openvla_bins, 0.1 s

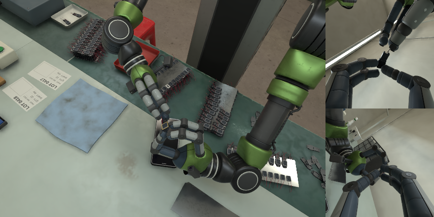R 0 9 490, 40 71 -59, -37 -46 -81, 1, tips 0 -9 145, 12 10 146, -12 9 146. L 6 41 439, -54 -60 -58, -84 33 44, 4, tips 0 11 129, 12 -12 131, -12 -7 130. Camera 621, 9 -54 -84

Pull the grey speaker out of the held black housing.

128 128 128 128 128 128 2 128 128 128 128 128 128 128 128 128 128 128 128 128 128 128 0 128 128 128 128 128 128 128 128 128
